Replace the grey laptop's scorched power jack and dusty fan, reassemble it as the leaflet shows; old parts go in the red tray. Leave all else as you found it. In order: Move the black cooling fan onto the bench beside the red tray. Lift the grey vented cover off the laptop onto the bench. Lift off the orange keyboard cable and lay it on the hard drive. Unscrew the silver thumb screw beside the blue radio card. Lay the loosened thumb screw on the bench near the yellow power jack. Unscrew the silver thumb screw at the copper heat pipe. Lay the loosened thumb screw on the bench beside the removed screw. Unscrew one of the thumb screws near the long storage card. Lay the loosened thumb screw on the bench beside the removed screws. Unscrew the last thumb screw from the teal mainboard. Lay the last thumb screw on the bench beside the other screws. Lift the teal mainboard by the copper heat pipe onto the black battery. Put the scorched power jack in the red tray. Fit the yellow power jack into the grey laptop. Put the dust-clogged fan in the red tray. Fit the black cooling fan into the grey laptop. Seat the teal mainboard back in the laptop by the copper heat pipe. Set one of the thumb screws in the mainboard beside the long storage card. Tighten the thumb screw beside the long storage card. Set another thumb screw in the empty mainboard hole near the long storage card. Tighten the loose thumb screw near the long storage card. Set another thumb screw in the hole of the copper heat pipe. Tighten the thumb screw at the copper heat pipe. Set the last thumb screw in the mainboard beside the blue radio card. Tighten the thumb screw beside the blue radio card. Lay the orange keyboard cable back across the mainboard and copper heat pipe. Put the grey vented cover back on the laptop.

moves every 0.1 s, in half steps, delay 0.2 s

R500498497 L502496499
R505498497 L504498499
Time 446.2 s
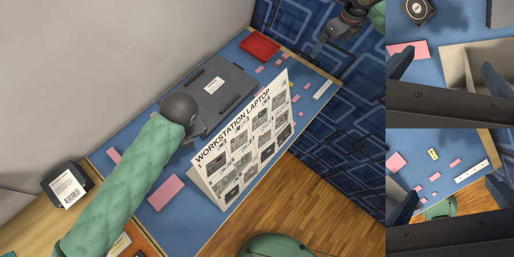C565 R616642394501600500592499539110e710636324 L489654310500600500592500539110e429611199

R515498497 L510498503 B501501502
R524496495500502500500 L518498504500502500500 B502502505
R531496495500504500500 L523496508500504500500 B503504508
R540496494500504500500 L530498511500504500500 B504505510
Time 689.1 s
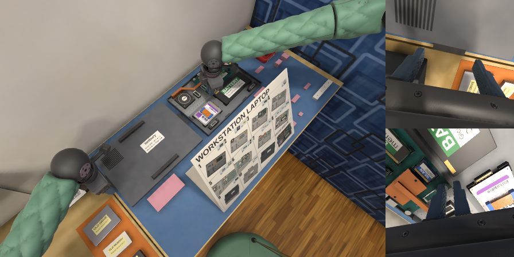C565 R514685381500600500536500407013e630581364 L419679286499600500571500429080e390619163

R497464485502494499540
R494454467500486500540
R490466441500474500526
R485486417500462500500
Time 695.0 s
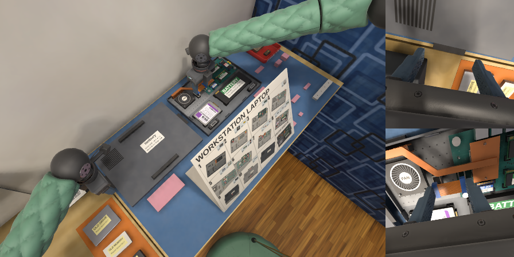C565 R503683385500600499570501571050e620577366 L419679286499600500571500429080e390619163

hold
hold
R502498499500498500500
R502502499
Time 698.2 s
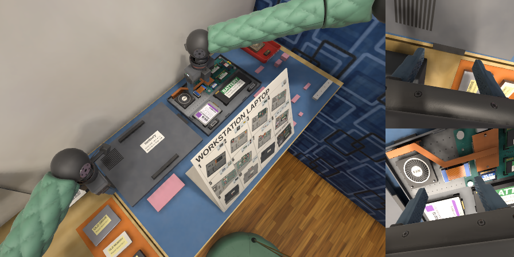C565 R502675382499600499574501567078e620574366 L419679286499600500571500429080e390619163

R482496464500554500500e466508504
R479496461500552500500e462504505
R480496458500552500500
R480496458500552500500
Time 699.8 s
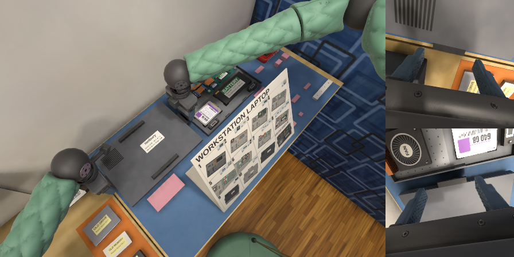C565 R486677353500600500571500429079e605579368 L419679286499600500571500429080e390619163

hold
hold
R500518497 L499518498
R500538497 L499538498
R500536497 L500538500
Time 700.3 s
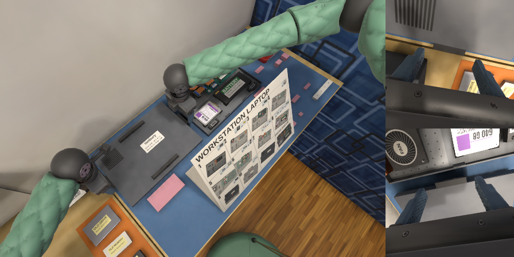C565 R485679352500600500571500429079e603581367 L419679286499600500571500429080e390619163

R500522497 L500524500500502500500
R500514497501502502500 L500516497
R500514497 L499518496
R500508497500500500500
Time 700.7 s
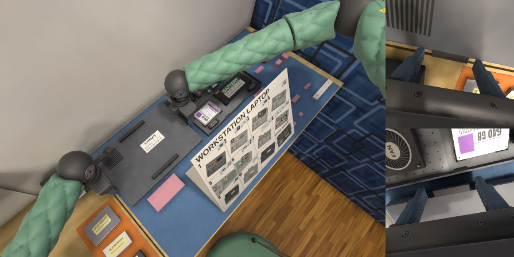C565 R485686352500600500571500429079e602584367 L419686287500600500570500429080e391622163

L499508496
hold
R500496497500500500468 L499502496501500502467
hold
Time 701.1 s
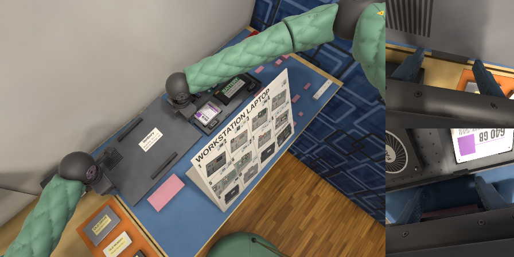C565 R485689352500600500570500429079e602586367 L419688287500600500570500429080e391623163

hold
hold
hold
L502504496500500500500
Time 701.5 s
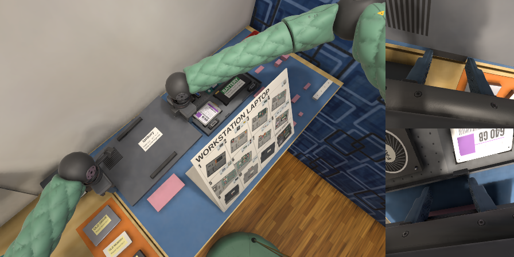C565 R485689352500600500570500429059e602586367 L419688287500600500570500429055e391623163

hold
hold
R500496497500500500521
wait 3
R502498499 L501498494
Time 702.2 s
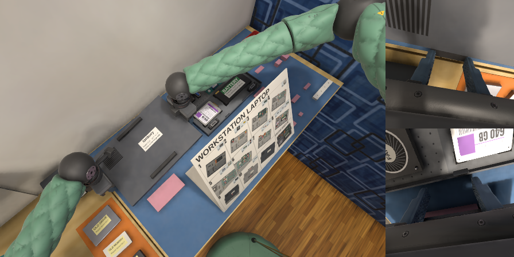C565 R485689352500600500570500429080e602586367 L419688287500600500570500429047e391623163

R503498500 L501492494
L500488497
R502496499 L500486497
L500486497
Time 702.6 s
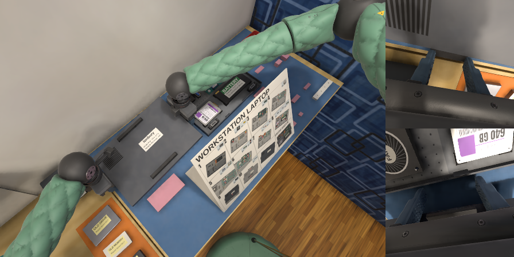C565 R485689352500600499570500429080e602586367 L419687287500600500570500429047e391623163

L500486497
L500480497500500500533
L499478496
L499484496
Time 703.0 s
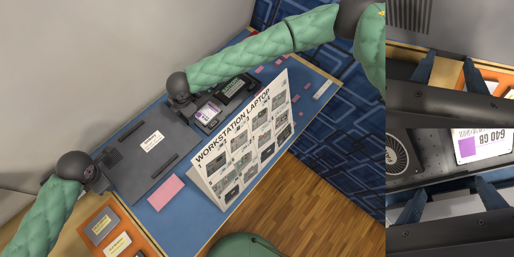C565 R486689352500600499570500429080e602586367 L419685286500600500570500429047e391622163

hold
hold
L500498497
hold
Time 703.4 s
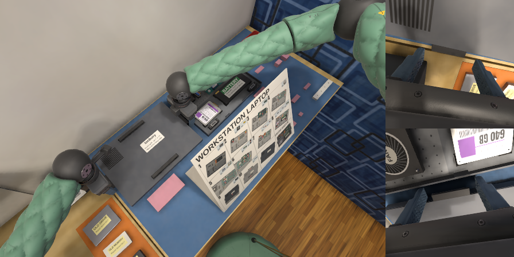C565 R486689352500600499570500429080e602586367 L418682286500600500570500429080e390621163

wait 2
L499506498
L497514500
L497518500
L499518498
L500518497
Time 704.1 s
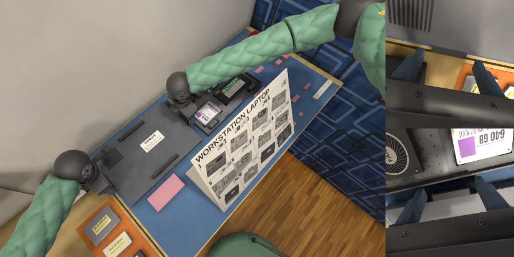C565 R486689352500600499570500429080e602586367 L418684286500600500570500429080e391622163

L500516497
L499508498
hold
L500498497
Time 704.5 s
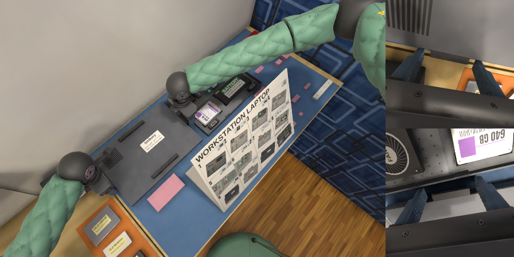C565 R486689352500600499570500429080e602586367 L418688287500600500570500429080e391623163

R500496497502500499467 L500498497500500500467
hold
hold
hold
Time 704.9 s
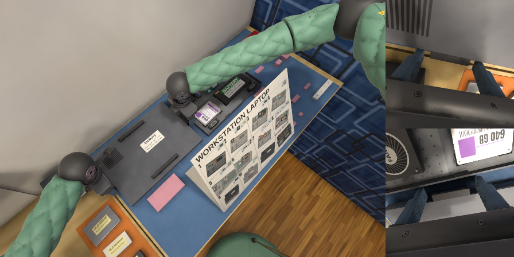C565 R486689352500600500570500429080e602586367 L418689287500600500570500429080e391624163

hold
hold
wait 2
R500480497 L500480497
R504462502e497486502 L504462499
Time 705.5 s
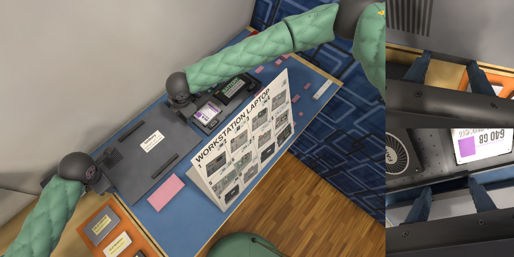C565 R486689352500600500570500429059e602586367 L418689287500600500570500429059e391624163

R521454519e514478502 L522454516
R544460537e537478500 L543460536
R562474556 L562474556
R573488571 L575488567e527512589
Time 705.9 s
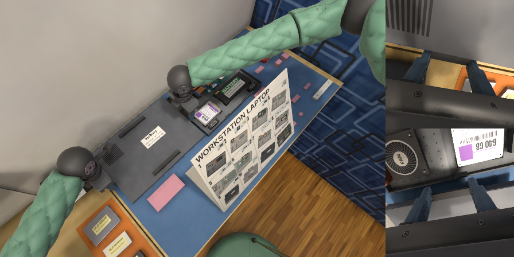C565 R488682355500600500570500429059e605582367 L421682289500600500570500429059e391622165

R578498575500500500500 L580496571e533512594
R576496571 L576496569e536514592
R577494573 L579498569e542516593
R576494571 L578496567503500500500e546514592
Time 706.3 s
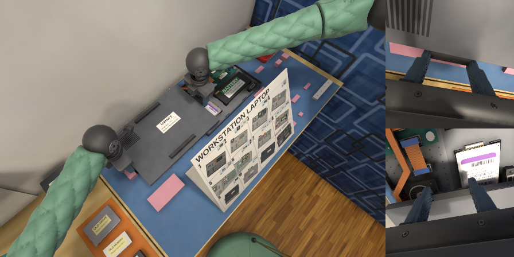C565 R504680371500600499571500430059e620579366 L437680304500600499571500430059e396623182

R574494570502502499500 L575496567e550510590
R576496571502502499500 L578496567e554510592
R577496573 L579496569502500499500e557508590
R576496571 L576496569
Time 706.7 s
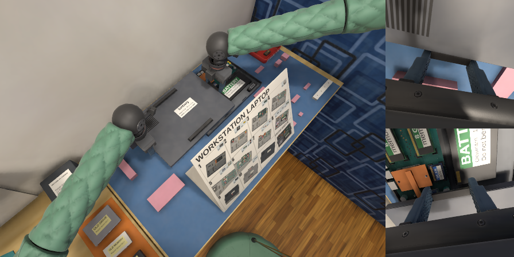C565 R520680387499600500572500430059e634577363 L453680320499600499571500430059e404626201

R574496572 L576496569
R574496572503502498500 L576496569
R576494571e514498495 L575496567
R574496570e508500497 L577498566
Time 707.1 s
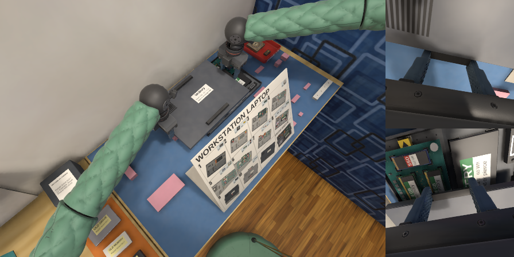C565 R536680403499600499572500431059e645576360 L470680336499600499572500431059e416627219

R563506561502502499500e500508500 L564506555502500499500
R546516543e486508505 L548516539
R523510523e485510506 L524512520
R506498505 L505498504e516496516
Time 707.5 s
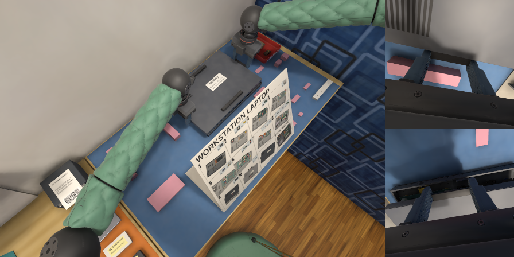C565 R549681417499600499573500432059e651575357 L483681349499600499572500431059e429627234

hold
hold
R500496493 L497496495502504499500
R500494493502506499500 L493492497
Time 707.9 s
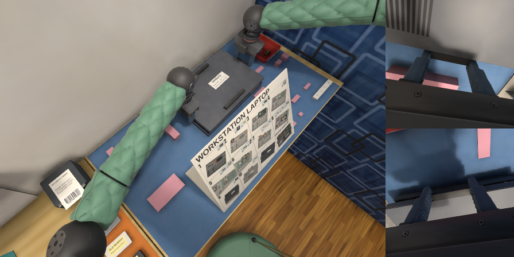C565 R552683420499600499573500432059e651575357 L487683352500600500572500431059e432627237

R500494493 L493492497
hold
L499496496500502500500
hold
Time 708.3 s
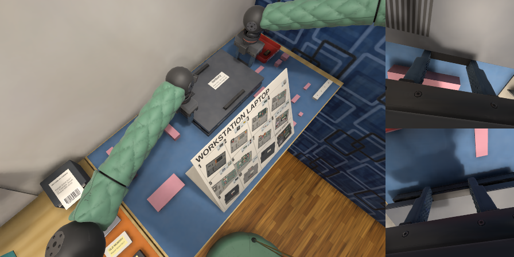C565 R553683419499600500572500431059e652575357 L486683352500600500571500430059e432627237

L499496496
R499502498 L499502496
R499508498 L499508496
R499512498 L499512496
R500512500 L500514497
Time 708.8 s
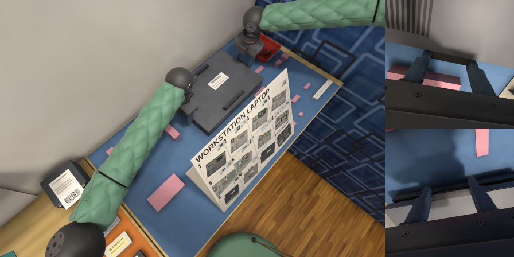C565 R552683419500600500572500431059e652575357 L486683352500600500572500430059e432627237

R502514499 L500516497
R499514498 L499516496
R499516498
hold
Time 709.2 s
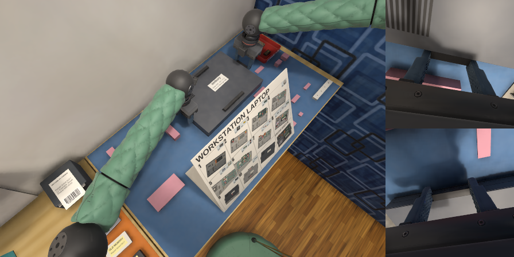C565 R552686419500600500572500431059e651576358 L486686352500600500572500430059e433628237

hold
R500502500 L499504498
R499494498 L499494498
R499492498 L498492497
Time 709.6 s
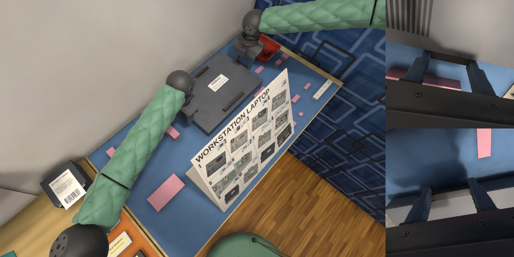C565 R552686419500600500572500431059e650577358 L486686352500600500571500430059e433628237

R499490498
hold
hold
R499492498500502500521 L498494497502502499521
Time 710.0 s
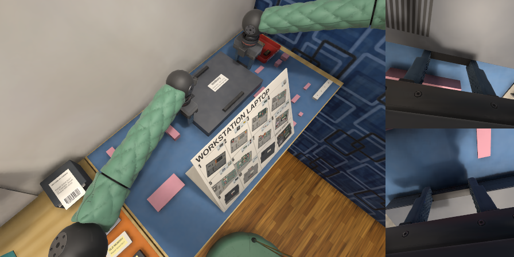C565 R552686419500600500572500430059e651577358 L486686352500600500571500430059e433629237

R499494498 L498496497
R499496498
hold
R500494497 L500494497
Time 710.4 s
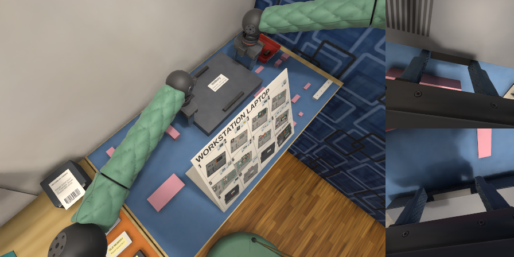C565 R552686419500600500571500430080e651576358 L485686352500600500571500430076e432629236

R500488497 L503490498
R500470497 L502472496
R501450494 L500450497
R501432494 L499432498
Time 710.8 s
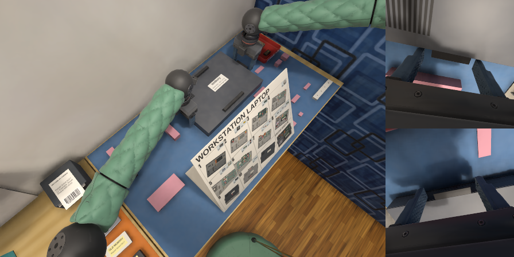C565 R552685419500600500571500430080e651576358 L485685352500600500571500429080e432628236

R500424497 L500424497
R500422497 L500422497
R499420498e495482503 L500422497e501462522
R498420497 L500420497e499458523
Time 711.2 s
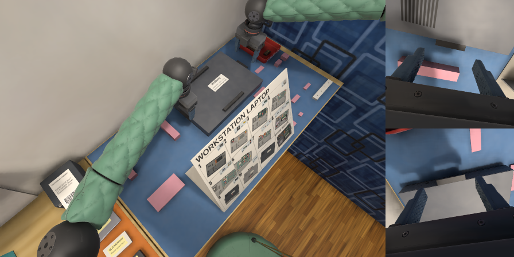C565 R552673419500600500571500430080e655573356 L485673352500600500571500429080e430623237

R499426496 L499428496
R500452497 L500452497
R500480497
hold
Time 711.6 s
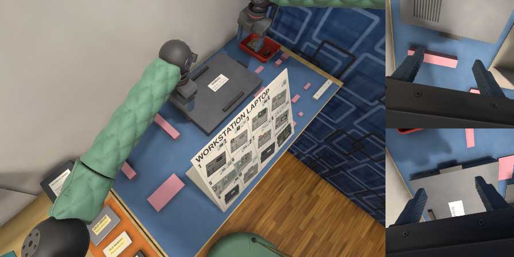C565 R552655419500600500571500430080e658569355 L485655352500600500571500429080e427616239

hold
R500496497 L500496497
hold
L499494496
